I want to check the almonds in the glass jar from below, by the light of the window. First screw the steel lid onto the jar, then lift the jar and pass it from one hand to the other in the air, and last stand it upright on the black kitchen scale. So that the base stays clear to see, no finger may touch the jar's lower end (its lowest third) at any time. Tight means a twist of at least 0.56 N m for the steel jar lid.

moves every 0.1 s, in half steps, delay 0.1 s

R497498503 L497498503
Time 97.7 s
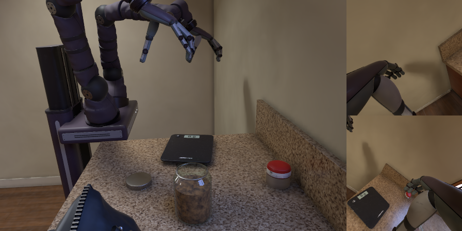C519 R494527444500600500600500503114t515476637i521609641m504609641r487610636l472611618e401480501 L533543556500600500400500498114t515524637i521391641m504391641r487390636l472389618e418488582

hold
Li501500500r500512501l500503502
Li502500500m501500500r501549491l498528508
L499498502i502500500m502500500r502570464l501567494
Lr503556439l505573459
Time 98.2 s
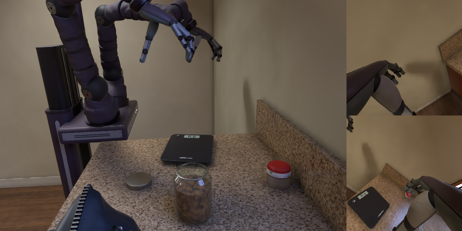C519 R493527444500600500600500503114t515476637i521609641m504609641r487610636l472611618e401480501 L533543556500600500400500497114t515525637i523391641m505391641r489444622l471428625e418488582

Li501500500r502525454l506540441
Ll504509459
Lr501500492l502498483
Lr500499494l501499494
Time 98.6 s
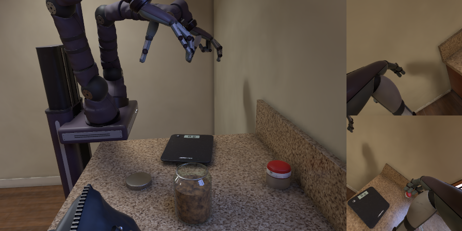C519 R493527444500600500600500503114t515476637i521609641m504609641r487610636l472611618e401480501 L533543556500600500400500497114t515525637i524391641m506391641r491469575l478469566e418488582

hold
Ri501500500r500488501l500497502
Ri502500500m501500500r501451491l498472508 Lr500500499
Ri502500500m502500500r502430464l501433494
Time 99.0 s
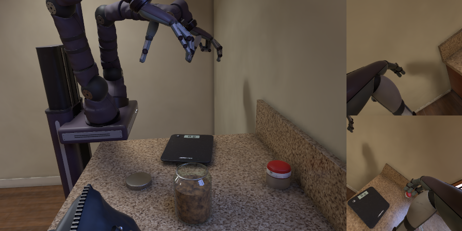C519 R493527444500600500600500503114t515476637i522609641m504609641r488587636l471601623e401480501 L533543556500600500400500497114t515525637i524391641m506391641r491468571l478468563e418488582

Rm502500500r503444439l505427459
Rr502475454l506460441
Rl504491459
Rr501500492l502502483
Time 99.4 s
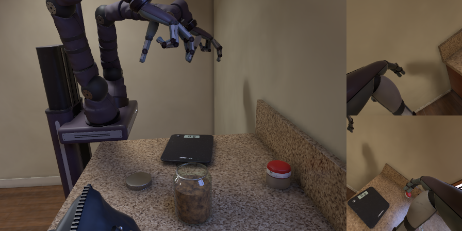C519 R493527444500600500600500502114t515475637i523609641m506609641r491531577l476530573e401480501 L533543556500600500400500498114t515525637i524391641m506391641r491468570l478468563e418488582

Rt500501500i500499500m500499500r500501494l501501494
R495502496502502496500t500503501m500498500r500501495
R491508485507506494500t500509503i500495501m500495500r500500496l500500497
R484518467514514489500t500501500i501499500m500499500r500500499l500500499
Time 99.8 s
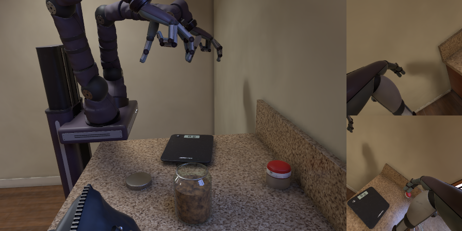C519 R493527443501600501600499501113t515479639i523607641m506607641r491532569l478531562e400480501 L533543556500600500400500497114t515525637i524391641m506391641r491468570l478468563e418488582

R477530448522522484500r500500501
R469542432529528478500t500496499l500500501
R463552420534534473500i500501500
R462556413536536472500
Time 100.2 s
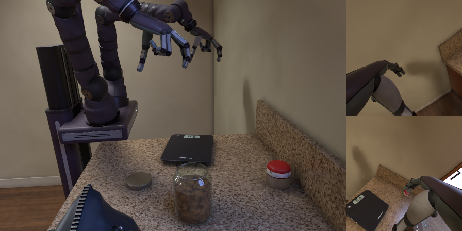C519 R491532436510599513599491490114t515478638i524607641m506607641r491532570l478531562e402481500 L533543556500600500400500498114t515525637i524391641m506391641r491468570l478468563e418488582

R458558412537538470500
R458558412537538470500
R458558412537538470500
R458558412537538470500
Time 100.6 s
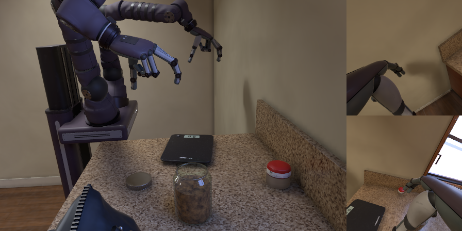C519 R485543421532590530591480464114t515477638i524608641m506607641r491532570l478531563e410483493 L533543556500600500400500498114t515525637i524391641m506391641r491468570l478468563e418488582

R458558412538538469500
R458560412536540468500
R460560412538540469500
R459560414537538470500
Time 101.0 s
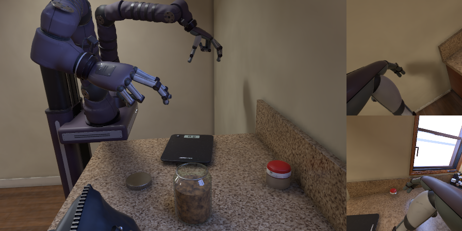C519 R480552407553575539577476441114t515477638i524608641m506607641r491532570l478531563e422489483 L533543556500600500400500498114t515525637i524391641m506391641r491468570l478468563e418488582

R459562414537538470500
R460562417537538470500
R461564420538538469500
R464564423535538470500
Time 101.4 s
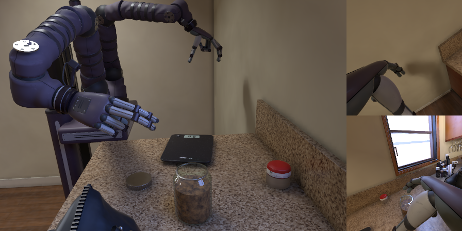C519 R475561393572557540559480422114t515477638i524608641m506607641r491532570l478531563e427500470 L533543556500600500400500498114t515525637i524391641m506391641r491468570l478468563e418488582

R468564425535538470500
R474566430534536473500
R484568436531532474500
R497570446528528477500
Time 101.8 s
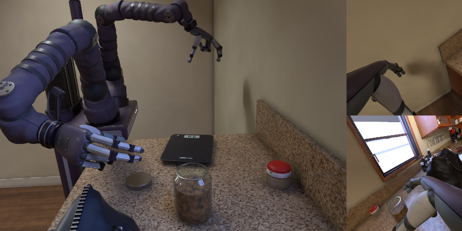C519 R472570382585540534542487410114t515477638i524608641m506607641r491532570l478531563e428508463 L533543556500600500400500498114t515525637i524391641m506391641r491468570l478468563e418488582

R510572458524526480500
R524572471520522485500
R534570482516518488500
R542562490513512490500
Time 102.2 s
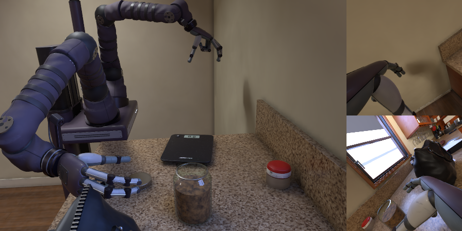C519 R475582374593525526528497404114t515477638i524608641m506607641r491532570l478531563e429519455 L533543556500600500400500498114t515525637i524391641m506391641r491468570l478468563e418488582

R541552496508508492500
R535540500504506495500
R523528502
R514516504
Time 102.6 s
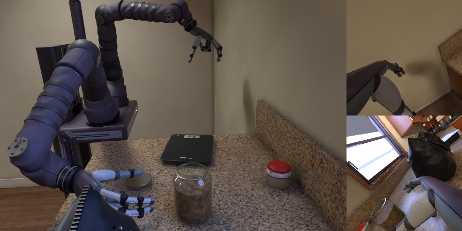C519 R480589373595521523524499403114t515477638i524608641m506607641r491532570l478531563e431522453 L533543556500600500400500498114t515525637i524391641m506391641r491468570l478468563e418488582

hold
R501500503
hold
hold
hold
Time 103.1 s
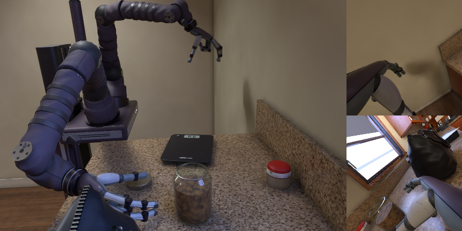C519 R482591373595521523523499403114t515477638i524608641m506607641r491532570l478531563e432523453 L533543556500600500400500497114t515525637i524391641m506391641r491468570l478468563e418488582

hold
R497496503
R496494505
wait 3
R501498503t500501501m500499500
R519502506502500501500t500504502i500496500m500495500
